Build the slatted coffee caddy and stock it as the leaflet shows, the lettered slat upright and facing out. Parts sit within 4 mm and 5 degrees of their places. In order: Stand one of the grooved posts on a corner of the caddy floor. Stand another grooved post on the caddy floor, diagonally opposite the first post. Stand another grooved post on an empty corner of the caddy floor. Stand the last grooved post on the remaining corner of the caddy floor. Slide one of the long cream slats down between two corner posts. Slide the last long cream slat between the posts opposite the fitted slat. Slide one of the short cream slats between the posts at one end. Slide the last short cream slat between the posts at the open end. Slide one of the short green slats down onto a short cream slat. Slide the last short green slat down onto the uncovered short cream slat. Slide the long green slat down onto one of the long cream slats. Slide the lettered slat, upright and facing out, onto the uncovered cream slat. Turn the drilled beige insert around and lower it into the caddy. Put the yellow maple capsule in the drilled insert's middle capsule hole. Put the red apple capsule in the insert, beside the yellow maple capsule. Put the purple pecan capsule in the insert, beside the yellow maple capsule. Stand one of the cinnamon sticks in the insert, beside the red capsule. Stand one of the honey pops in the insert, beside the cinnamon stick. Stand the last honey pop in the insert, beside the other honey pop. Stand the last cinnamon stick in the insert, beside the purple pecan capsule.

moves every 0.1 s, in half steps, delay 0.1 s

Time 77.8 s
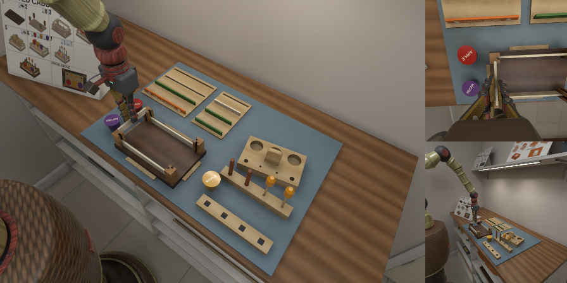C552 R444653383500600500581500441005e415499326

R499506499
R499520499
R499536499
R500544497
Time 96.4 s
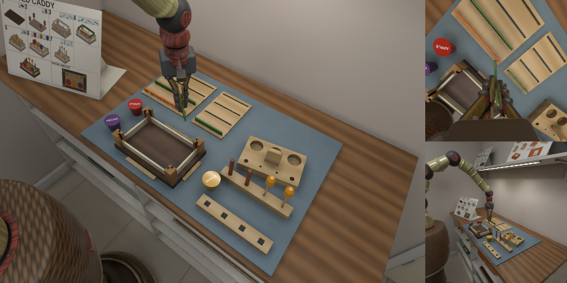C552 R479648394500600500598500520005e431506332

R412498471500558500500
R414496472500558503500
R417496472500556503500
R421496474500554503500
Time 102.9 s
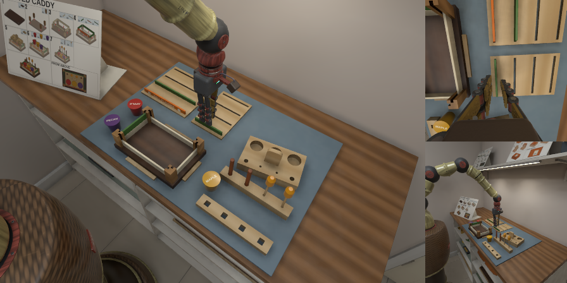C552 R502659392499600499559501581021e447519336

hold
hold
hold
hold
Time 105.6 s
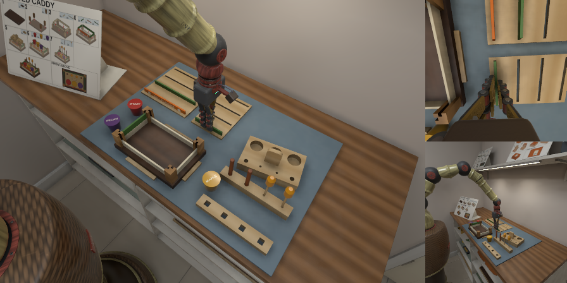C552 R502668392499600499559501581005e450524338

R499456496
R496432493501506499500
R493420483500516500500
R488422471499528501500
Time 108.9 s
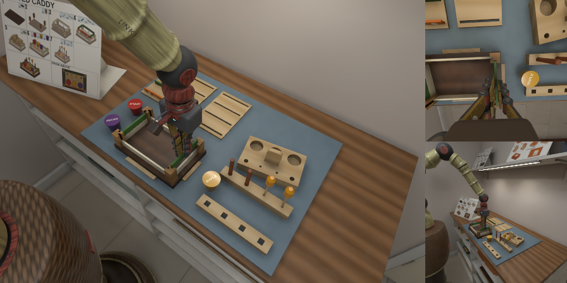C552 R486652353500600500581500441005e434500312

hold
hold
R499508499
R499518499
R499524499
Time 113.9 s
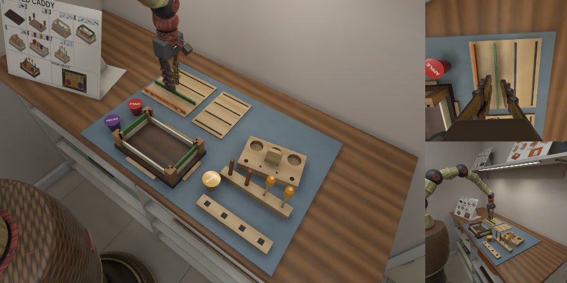C552 R470660432500600500559500581021e431527357

R500512497
R500526497500498500500
R501536499
R500532497
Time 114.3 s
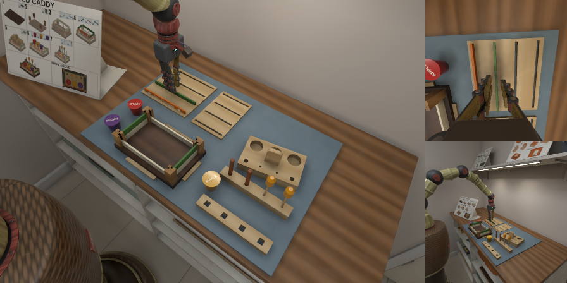C552 R470663433500600500559500581021e431529358

R500520497501500499479
hold
hold
R497496497
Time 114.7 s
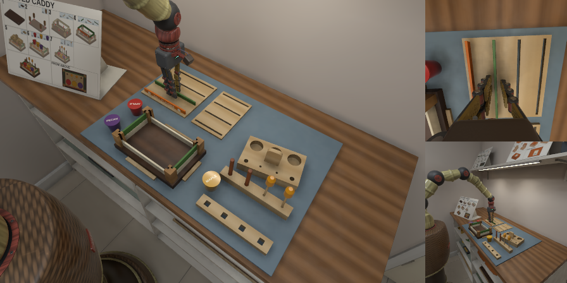C552 R470669433500600500558500581021e432532359

hold
hold
hold
hold
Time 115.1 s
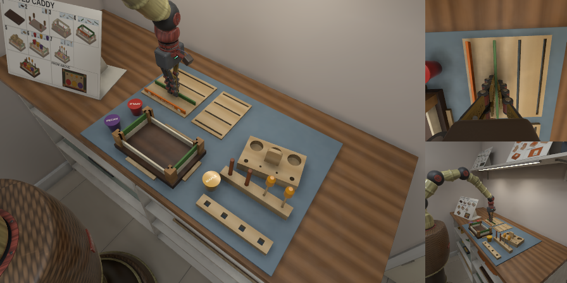C552 R470669432500600500558500581005e432532359

hold
hold
hold
R500490497
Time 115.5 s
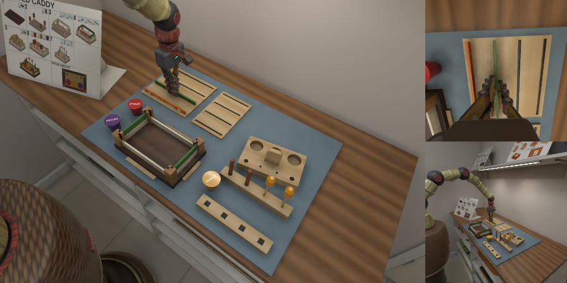C552 R470669432500600500558500581005e432532359

R500480497
R500456494
R501436486500500500500
R501422465
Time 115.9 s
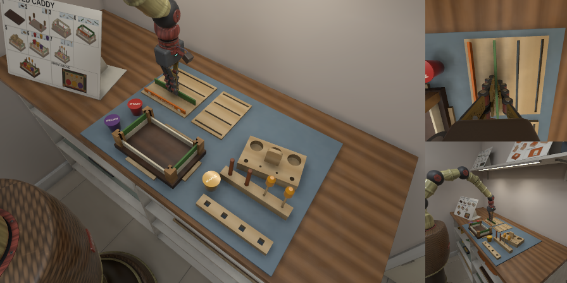C552 R470665432500600500558500581005e431530358

R502424442
R505440418
R506462398
R507482384
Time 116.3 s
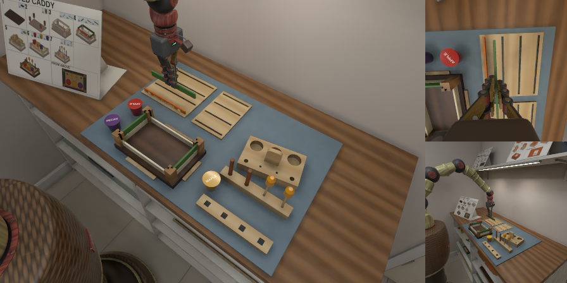C552 R471650421500600501558499581005e429516347

R509492380
R509498380
R508498389
R506496407
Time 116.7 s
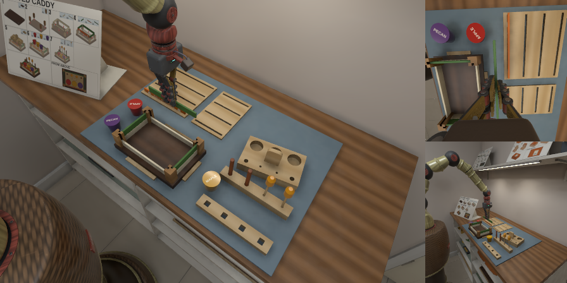C552 R473648396500600501558499581005e429506333

R503496428
R503498458
R501498477
R501500492
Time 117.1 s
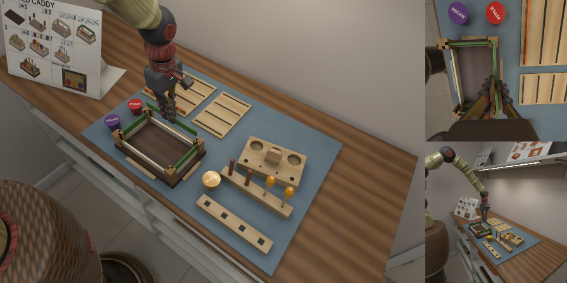C552 R474648381500600501559500581005e428502325

R499500496
hold
hold
hold
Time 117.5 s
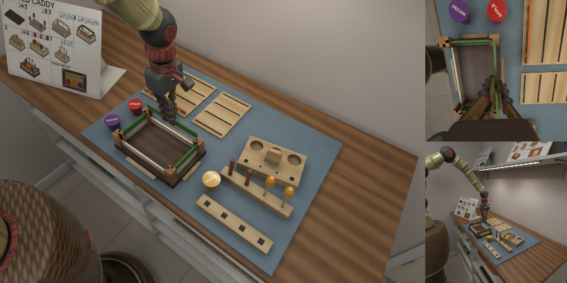C552 R474648380500600500559500581005e428502324

hold
R499506499
R499514499
R499514499
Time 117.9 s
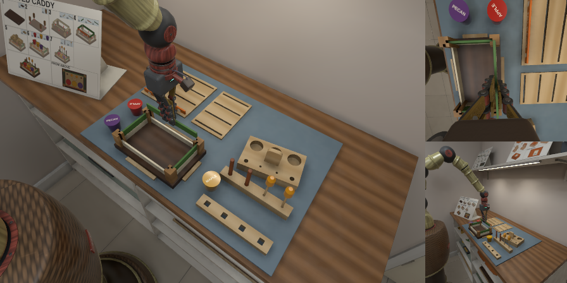C552 R474649380500600500559500581005e428502325

R501508499
R500506497
R499508496
hold
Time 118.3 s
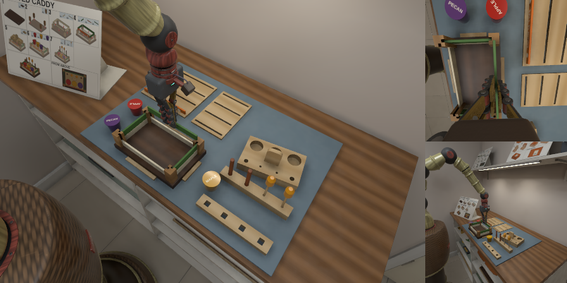C552 R474652380500600500559500581005e430504326

hold
R499496499
hold
R500500497
R500508497
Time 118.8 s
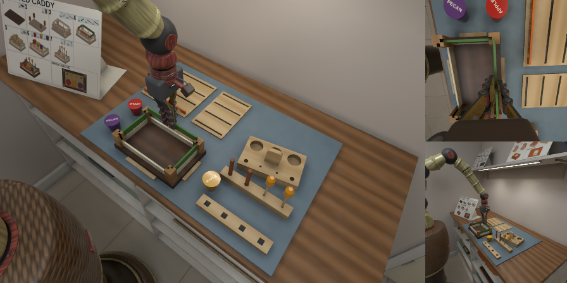C552 R474653380500600500558500581005e430504327

R500518497
R499522499
R499520499
R499510496
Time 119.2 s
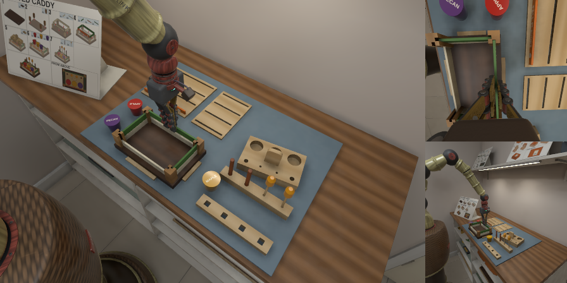C552 R474657380500600500559500581005e431506328

R499502496
hold
hold
hold
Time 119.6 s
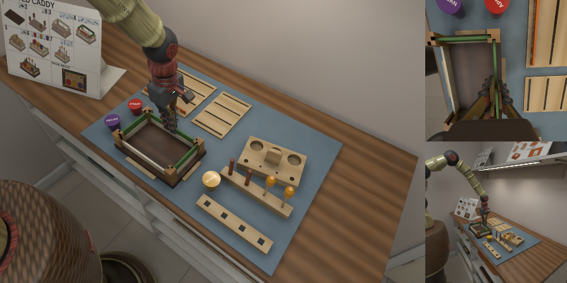C552 R474659380500600500559500581005e432507329

R499498496500500500512
hold
hold
hold
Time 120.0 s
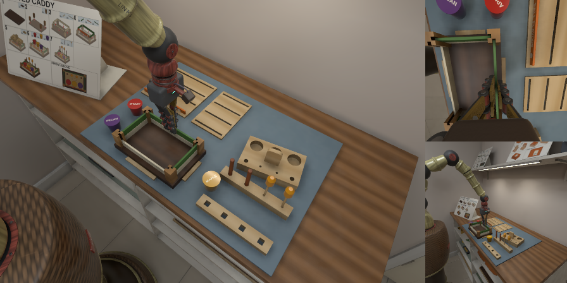C552 R474659380500600500559500581005e432507329

hold
R499498499
hold
hold
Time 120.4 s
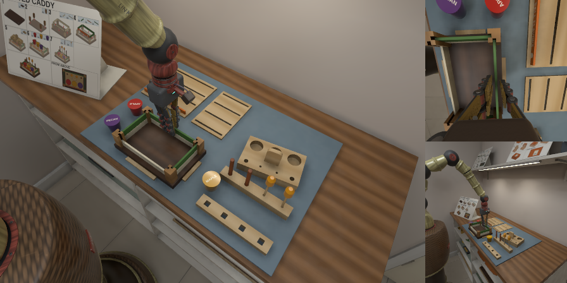C552 R474659380500600500559500581018e432507329

R500490497
R500480497
R499468499
R499460499
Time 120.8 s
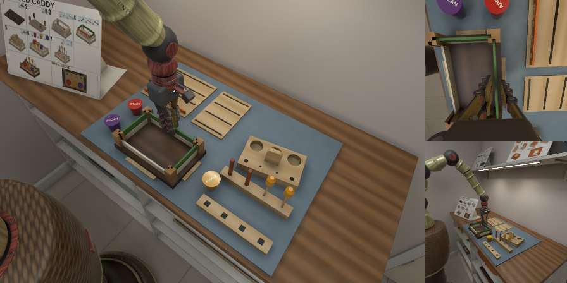C552 R474657380500600500559500581018e431506328

R495464510
R490480528
R481494554
R474500585
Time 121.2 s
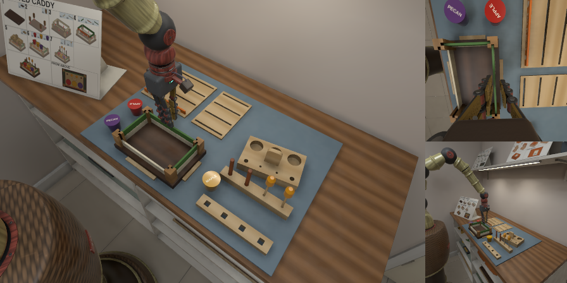C552 R473651383500600500559500581018e429504327

R468500606501500501503
R465502617
R465512608501502501504
R471526590
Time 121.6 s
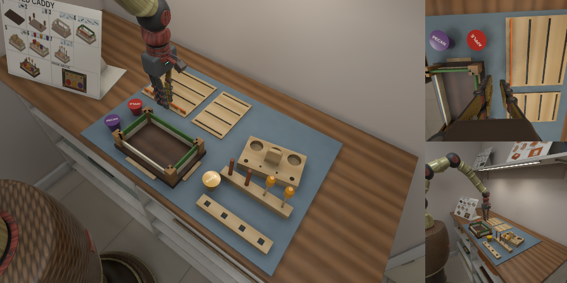C552 R467652405500600499558501581018e427510340

R478532562503500500500
R487524533
R495512510
hold
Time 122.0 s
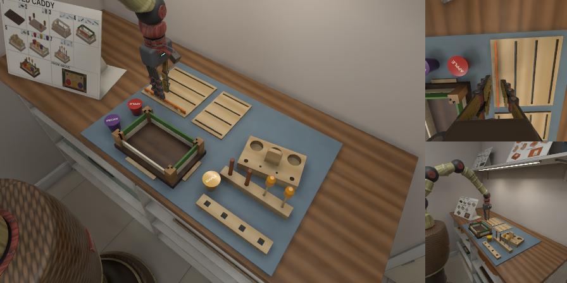C552 R462659421500600499559501581022e426519350

hold
hold
hold
R500504500
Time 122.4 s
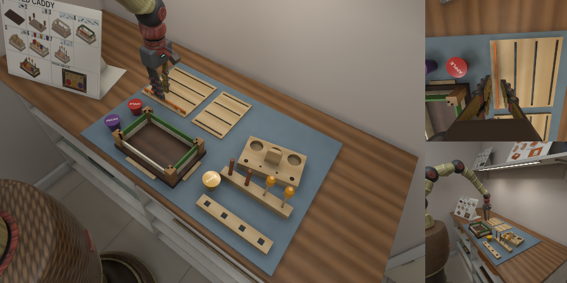C552 R462659421499600500559500581022e426519350

R499514499
R500528497
R500536497
R500530497
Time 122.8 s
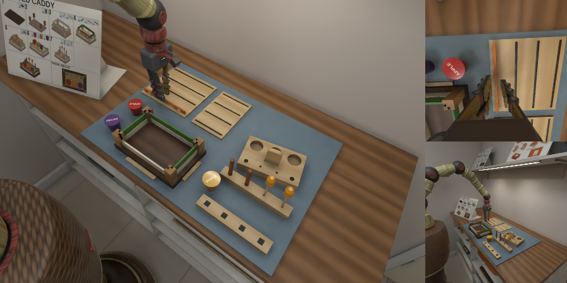C552 R462663421499600500559500581022e427521352

R500518497500500500478
R500506497
R497498497
R497496497501500499500
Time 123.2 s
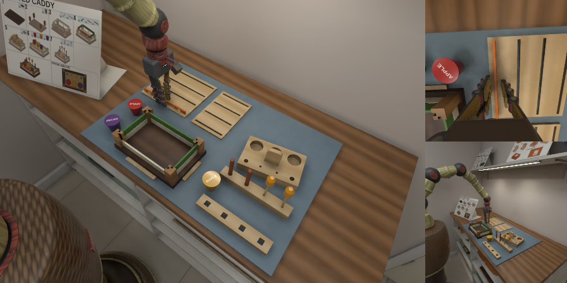C552 R462669421499600500559501581022e428525354

hold
hold
hold
hold
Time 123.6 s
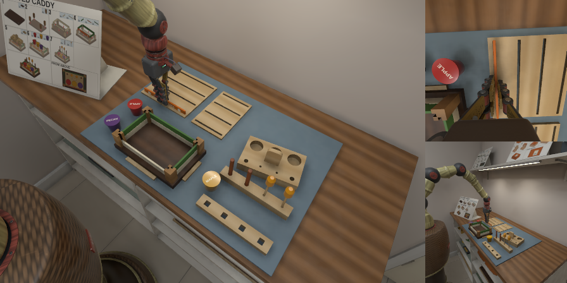C552 R462669421500600500559500581005e428525354

hold
hold
R500494497
R500490497
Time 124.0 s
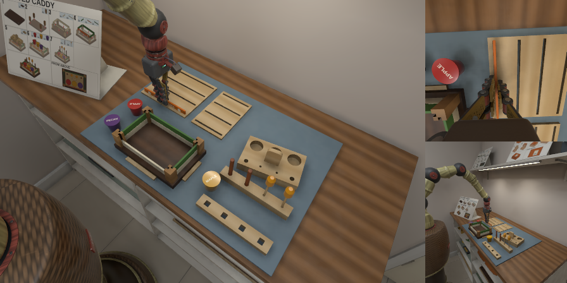C552 R462669421500600500559500581005e428525354

R499480496
R499458493
R498436486
R496420466
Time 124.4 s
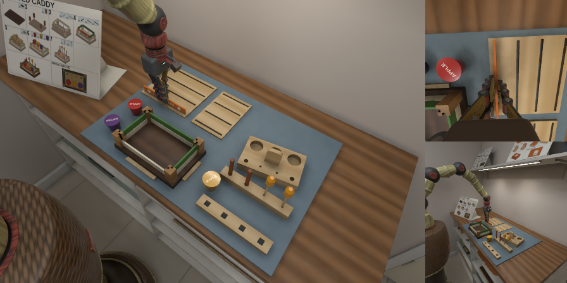C552 R462665421500600500559500581005e427522352

R493418444
R492434416
R492456395
R489478382
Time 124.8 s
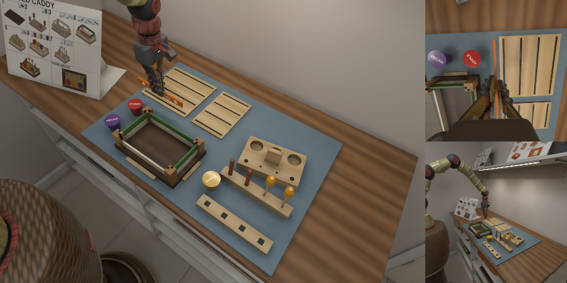C552 R461649410500600501559499581005e423508340

R489490379
R487498377
R489498379
R489498379
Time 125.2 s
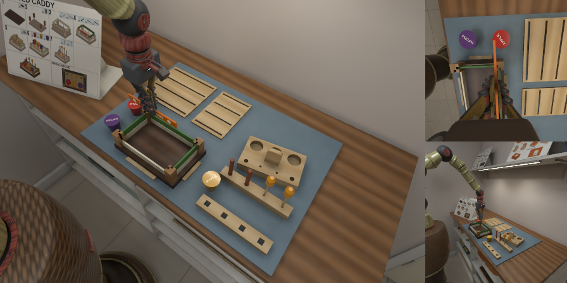C552 R458646385500600501559499581005e420499324

R490498386
R490498404
R493500426
R496504456
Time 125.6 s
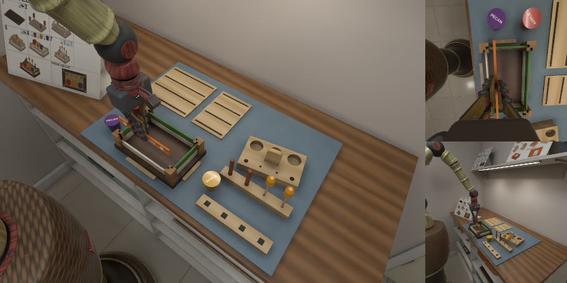C552 R456646361500600501559499581005e416493310

R497508479
R501506492
R500502494
hold
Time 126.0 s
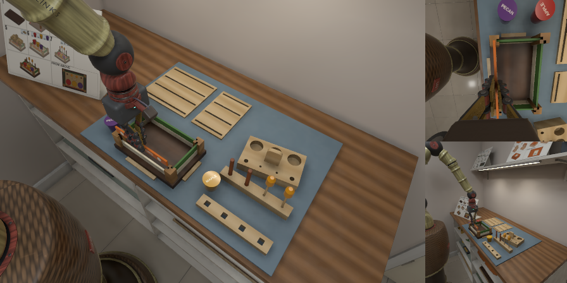C552 R455648355500600500559500581005e416493309

hold
hold
hold
R500506500
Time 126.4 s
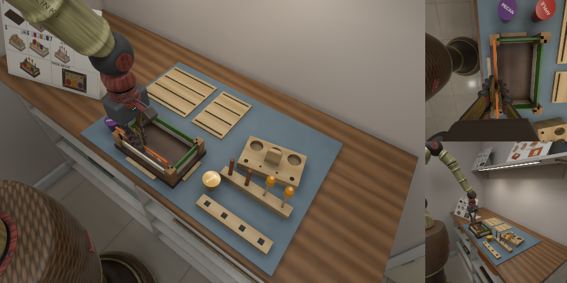C552 R455648355500600500559500581005e416493308

R500514500
R499514499
R500508497
R499506496
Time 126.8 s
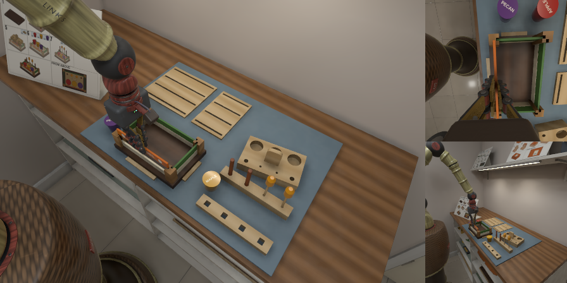C552 R455651355500600500559500581005e418494310

R499508496
hold
R500500497
hold
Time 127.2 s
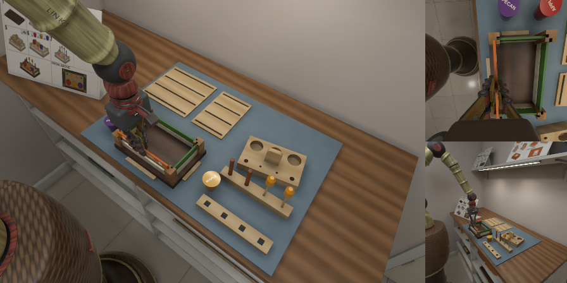C552 R455653355500600500559500581005e419495311

hold
R499508499
R499520499
R499524499
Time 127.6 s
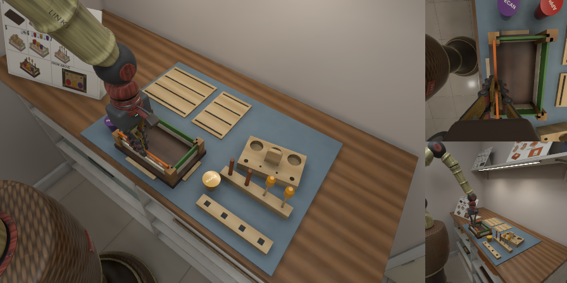C552 R455654355500600500559500581005e419496312

R500520497
R499512496
hold
hold
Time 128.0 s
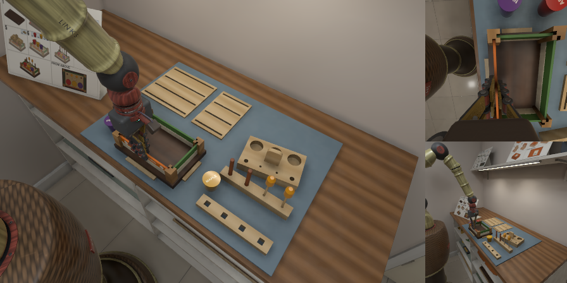C552 R456658355500600500559500581005e421498315

hold
hold
R500498497500500500512
hold
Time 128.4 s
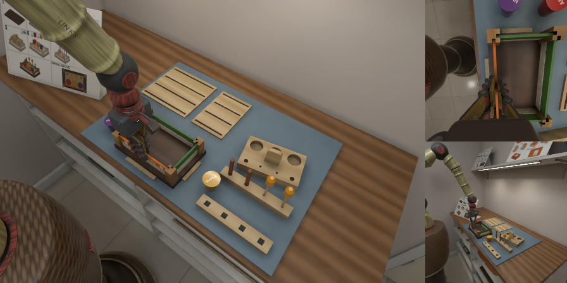C552 R455658355500600500559500581005e421498315

hold
hold
hold
hold
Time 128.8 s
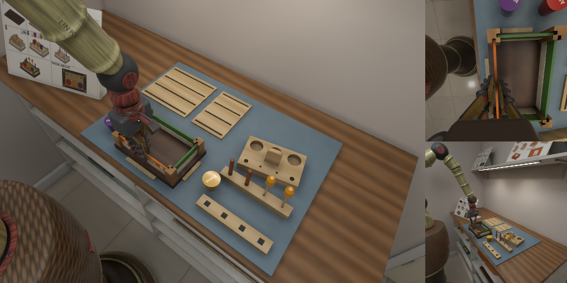C552 R455659355500600500559500581014e422498315

hold
R497488497
R497478497
R500454497
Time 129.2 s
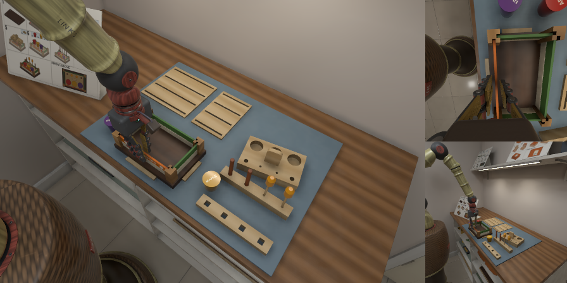C552 R455657355500600500559500581018e421498314

R503434497
R517428498500498500500
R536438495499498501503
R567460497499496501500
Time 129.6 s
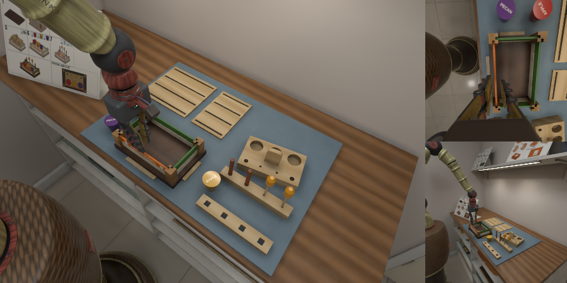C552 R458645355500600500558500581018e416492308

R595482499500494500504
R615496497500494500500
R625498496499494499500
R626496495499492499500
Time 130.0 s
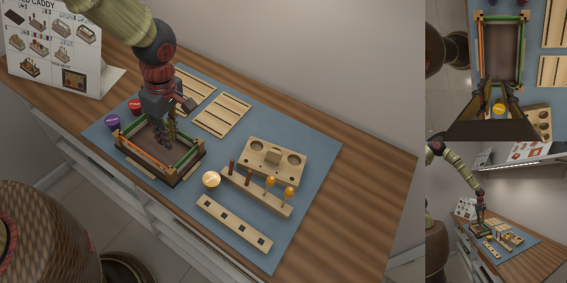C552 R479641355499600500555501583022e424493308

R626496495500492497504
R626498495500492497500
R626498495500492497503
R628498496500492497500
